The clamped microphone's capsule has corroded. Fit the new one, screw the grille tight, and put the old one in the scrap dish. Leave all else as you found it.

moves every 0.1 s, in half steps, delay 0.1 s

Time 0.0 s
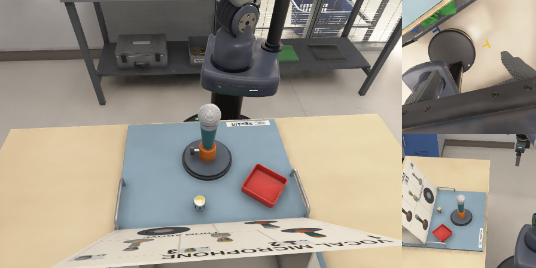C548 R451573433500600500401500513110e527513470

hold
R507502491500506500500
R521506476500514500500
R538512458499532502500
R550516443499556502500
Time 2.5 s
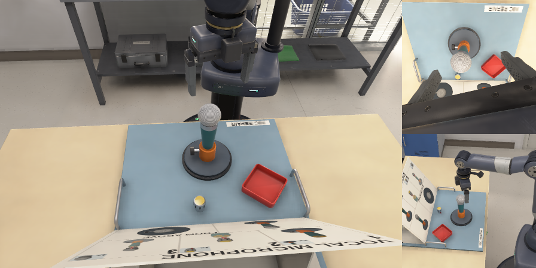C548 R511593365500600500593500537110e527517446

R497498500500500500460
R493500492500500500460
R485504480500500500460
R480520474500500500467
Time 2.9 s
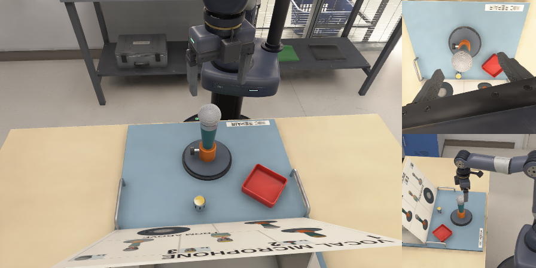C548 R510593364500600500593500537094e527517446

R481540475
R488556483
R493564492
R497560500
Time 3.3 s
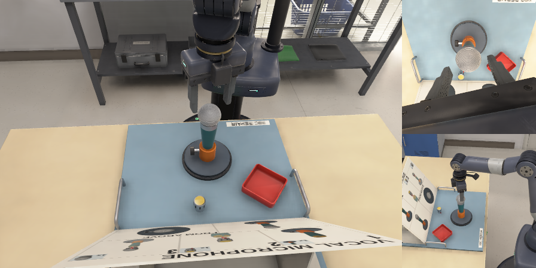C548 R507601359500600500593500537066e525520439

R499548502
R499528502
hold
R500500503
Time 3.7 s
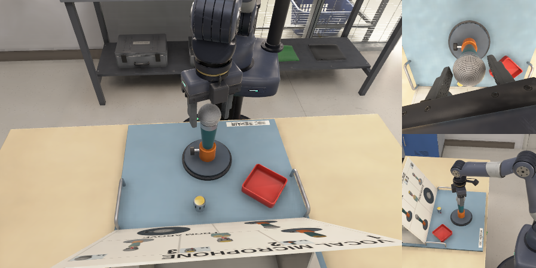C548 R506612359500600500593500537066e524522435

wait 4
R499498502
hold
hold
R500498503500500500460
R500498503500500500460
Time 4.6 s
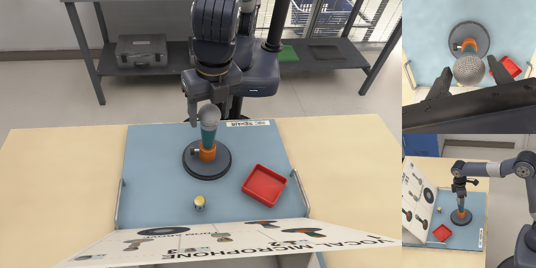C548 R506612359500600500593500537066e524521435

R499498502500500500460
R499498502500500500460
R499498502500500500490
R499498502500482500490
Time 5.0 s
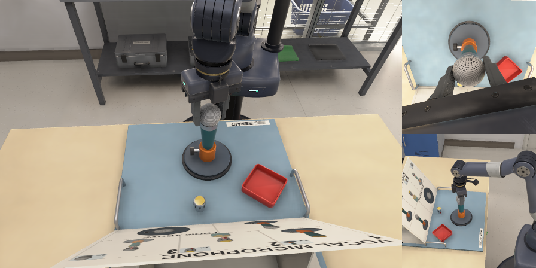C548 R506612359500600500593500537050e524521436

R499498502500452500490
R499498502500424500500
R499500502500402500500
R499500502500394500500
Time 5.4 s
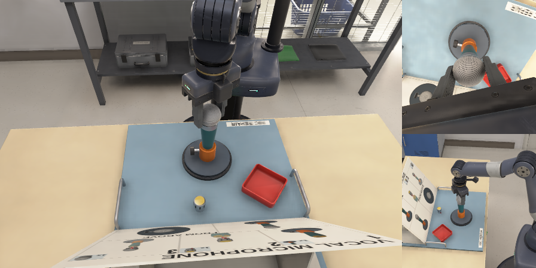C548 R506612359500600500576500565050e524521436

R499500502500390500500
R499500502500392500500
R499500502500392500500
R499500502500390500500
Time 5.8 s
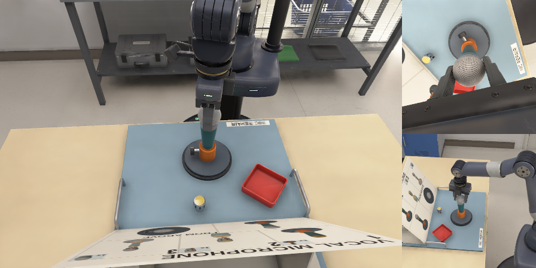C548 R506612359500600500504500600050e524521436

R499500502500392500500
R499500502500390500500
R499500502499390502500
R499500502499392502500
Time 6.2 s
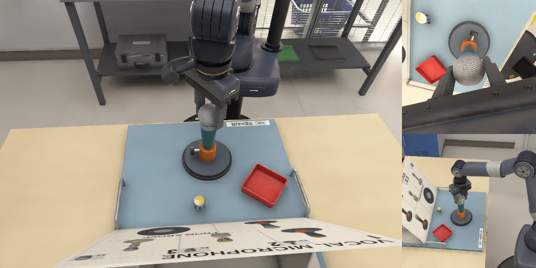C548 R506612359500600500428500569050e524521435

R499500502502392501500
R499500502502392501500
R499500502500392500500
R499500502499390502500
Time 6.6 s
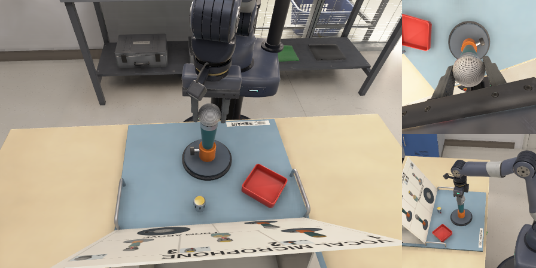C548 R506612359500600500400500505050e524521435

R499500502499392502500
R499500502499390502500
R499500502499390502500
R499500502499392502500
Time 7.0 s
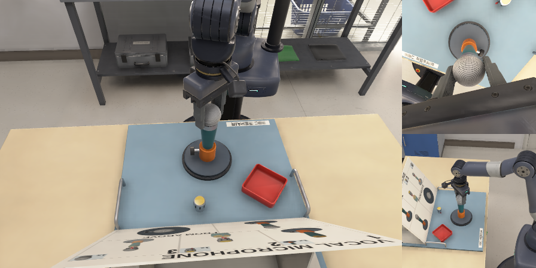C548 R507612359501600500430501429050e524521436

R499500502499392502500
R499500502499392502500
R499500502499390502500
R499500502499400502500
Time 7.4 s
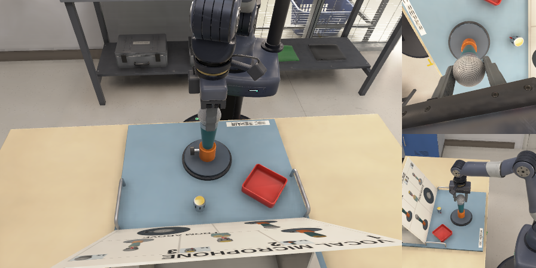C548 R506612359500600501505501400050e524521435

R499500502500416500500
R499500502500446500500
hold
hold
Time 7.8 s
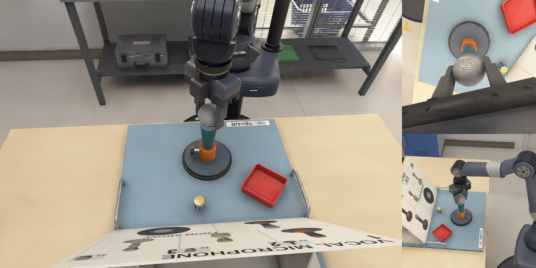C548 R506612359500600500570500428050e524521435

R499500502498500499514
R499500502498500499510
R499500502500500500500
hold
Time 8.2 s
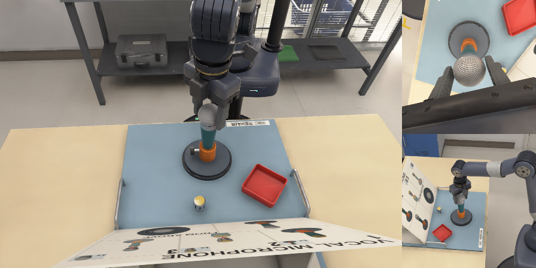C548 R506612359500600500571500430058e524521436

hold
R502498501500520500500
R502498501500550500500
R499500502500576500500
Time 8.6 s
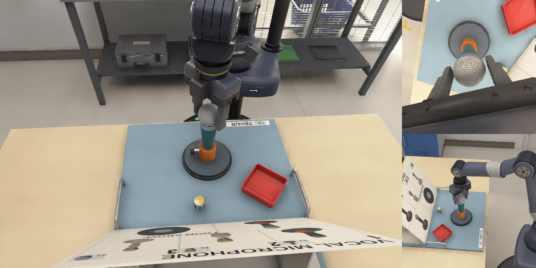C548 R506612359500600500569500428060e524521436

R499500502500596500500
R499500502498606499500
R499498502498608499500
R499498502500608500500
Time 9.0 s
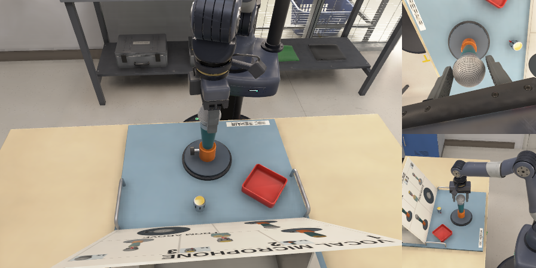C548 R506612359500600500504500400060e524521436

R500498500500608500500
R502500501500610500500
R500500503500610500500
R499500502500610500500
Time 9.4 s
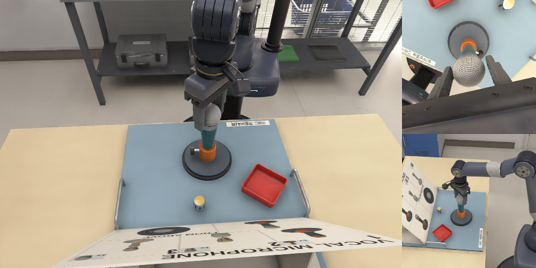C548 R506612359500600500429500430060e524521436

R499498502498608499500
R499498502498606499500
R499498502500608500500
R499500502501610498500
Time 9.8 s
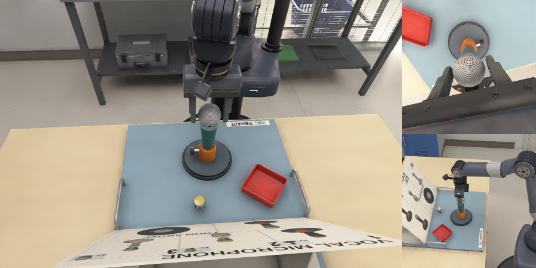C548 R506612359500600500400500505060e524521436

R502500501498610499500
R499498502498610499500
R499498502500610500500
R499500502500610500500
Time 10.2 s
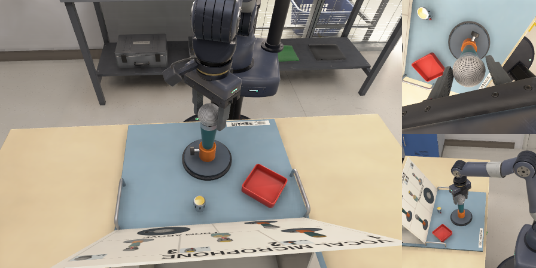C548 R506612359500600500437500578060e524521436

R502500501498608499500
R500498503498608499500
R499498502500608500500
R499498502500610500500
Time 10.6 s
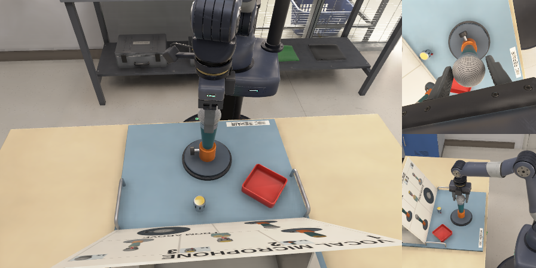C548 R506612359500600500516500599060e524521436

R500500500500608500500
R499500502498598499500
R499500502498582499500
R500498503500556500500
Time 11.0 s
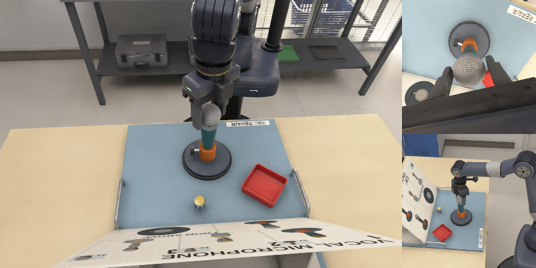C548 R506612359500600500582500557060e524521436

hold
R500498500500504500500
R499498502500500500460
R499500502500500500460
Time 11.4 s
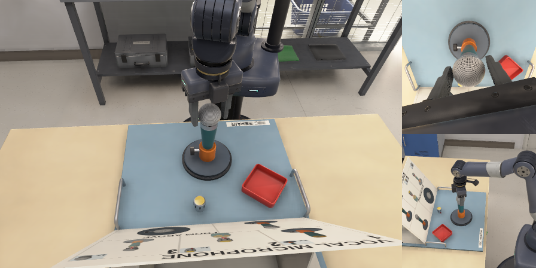C548 R506612359500600500594500535060e524521436

R499500502500500500460
R499500502500500500460
R499500502500500500490
R499500502500482500490
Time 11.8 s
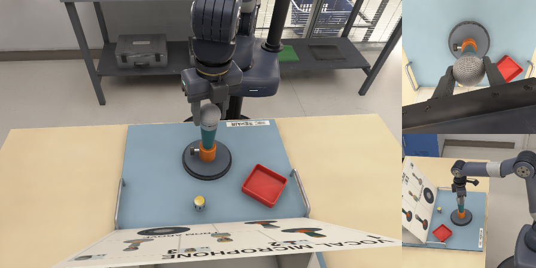C548 R506612359500600500594500535050e524521436

R499500502500452500490
R499500502500426500500
R499500502500406500500
R499500502500394500500
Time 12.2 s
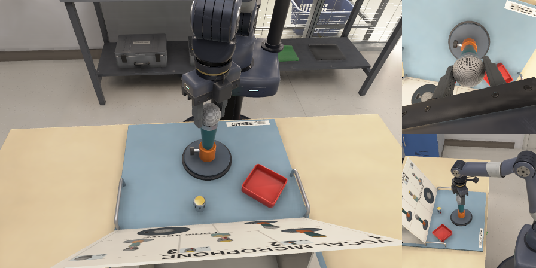C548 R506612359500600500578500563050e524521436

R499500502500394500500
R499500502500392500500
R499500502500390500500
R499500502500392500500
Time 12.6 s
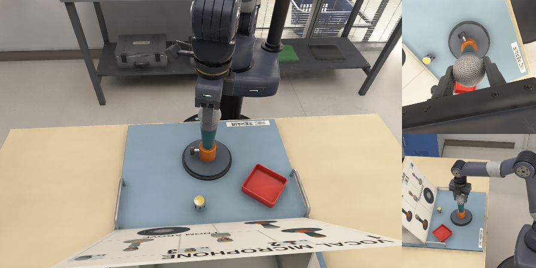C548 R506612359500600500506500600050e524521436

R499500502500392500500
R499500502499390502500
R499500502499392502500
R499500502500392500500
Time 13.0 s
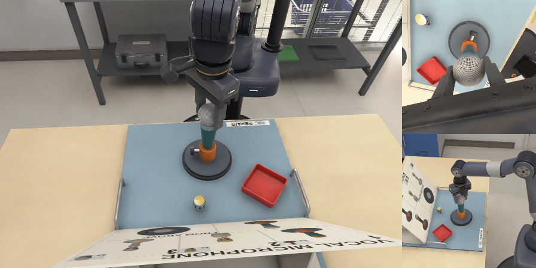C548 R506612359500600500430500572050e524521436

R499500502502392501500
R499500502502390501500
R499500502500388500500
R499500502499390502500
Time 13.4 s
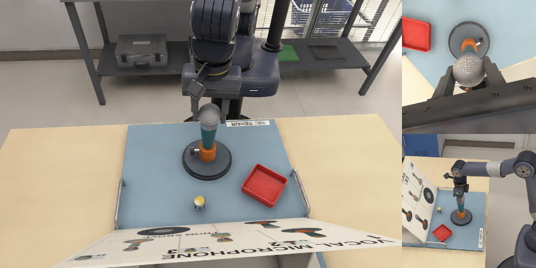C548 R506612359500600500400500508050e524521435

R499500502499392502500
R499500502499390502500
R499500502500390503500
R499500502500388503500
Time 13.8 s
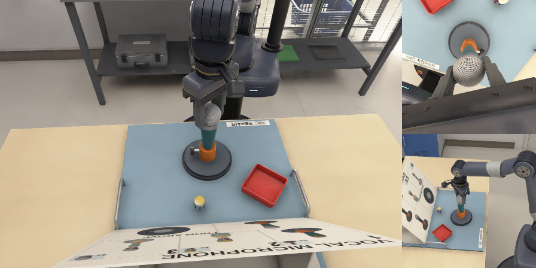C548 R506612359501600500435500424050e524521436

R499500502499392502500
R499500502500392500500
R499500502500392500500
R499500502498402499500
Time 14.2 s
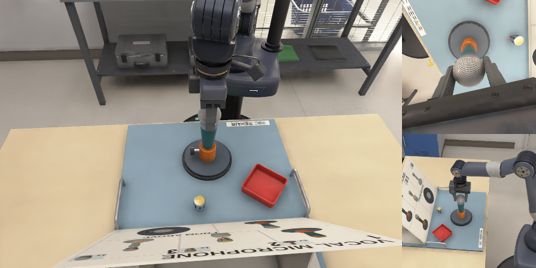C548 R506612359500600501514501401050e524521435

R499500502500420500500
R499500502499448502500
R499500502500478500500
hold
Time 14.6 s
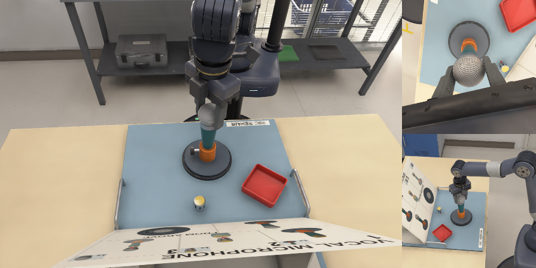C548 R506612359500600500568500426050e524521436

hold
R499500502500500500514
R499500502500500500510
hold
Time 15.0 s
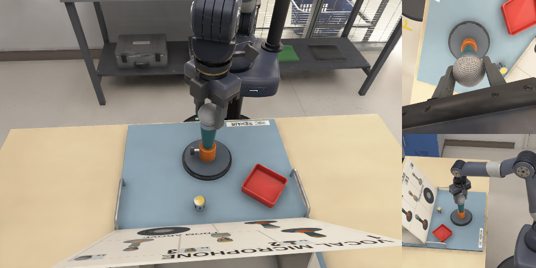C548 R506612359500600501569500428053e524521435

hold
R502500501500508500500
R500500500498534499500
R499500502498562499500
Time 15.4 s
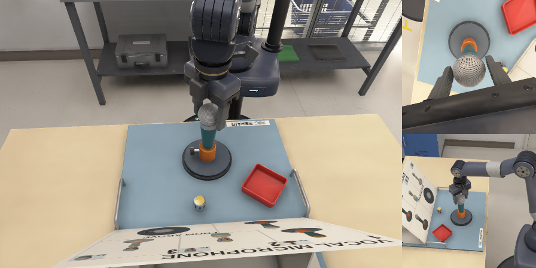C548 R506612359500600501568500426060e524521435

R499498502500586500500
R500498503500602500500
R500498503500606500500
R499498502500608500500
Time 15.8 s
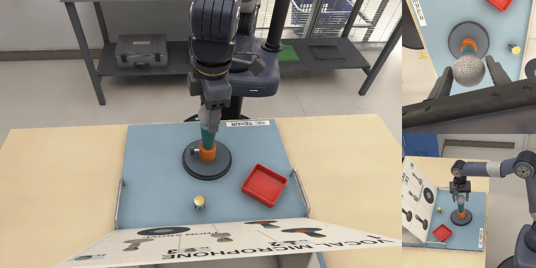C548 R506612359500600500513500401060e524521436

R500500500500608500500
R500500500500610500500
R499498502500608500500
R499498502500608500500
